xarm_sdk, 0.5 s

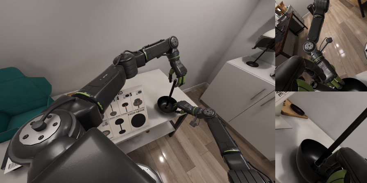R 571 68 49, 9 35 -93, 25 90 37, 0, tips 14 38 124, 22 51 124, 6 52 126, -10 43 56, -22 41 51. L 587 145 267, 0 0 -100, 32 95 0, 32, tips 15 -23 124, 24 -70 125, 6 -71 125, -10 -40 66, -21 -39 60. Base. Head 37 46. Camera 90 49 673, 55 41 -73, 60 -80 0
right.set_servo_cartesian([571.4, 68.3, 49.4, 158.6, -0.3, 164.4])
right.set_gripper_position(0)
right.move_thumb(13.7, 37.9, 124.3)
right.move_index(22.4, 50.6, 124.0)
right.move_middle(5.7, 52.4, 125.8)
right.move_ring(-10.3, 42.8, 56.2)
right.move_little(-21.9, 41.4, 51.1)
left.set_servo_cartesian([587.5, 145.4, 267.3, 179.8, -0.1, 161.5])
left.set_gripper_position(284)
left.move_thumb(14.9, -23.4, 124.4)
left.move_index(23.7, -70.2, 125.1)
left.move_middle(6.0, -70.7, 125.2)
left.move_ring(-10.1, -40.3, 66.0)
left.move_little(-21.1, -39.4, 59.9)
base.move(0.0, 0.0, 0.0)
head.move(36.9, 46.4)

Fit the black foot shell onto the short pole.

right.set_servo_cartesian([571.6, 68.3, 49.7, 158.5, -0.3, 164.4])
right.set_gripper_position(4)
right.move_thumb(15.0, 48.1, 121.2)
right.move_index(20.9, 42.8, 120.5)
right.move_middle(5.5, 48.0, 123.7)
right.move_ring(-10.6, 42.3, 55.7)
right.move_little(-21.5, 41.3, 51.0)
left.set_servo_cartesian([586.2, 144.3, 267.8, 179.8, -0.1, 161.5])
left.set_gripper_position(283)
left.move_thumb(14.6, -23.8, 124.2)
left.move_middle(6.0, -70.6, 125.2)
left.move_ring(-10.1, -40.2, 65.5)
left.move_little(-21.6, -39.5, 59.4)
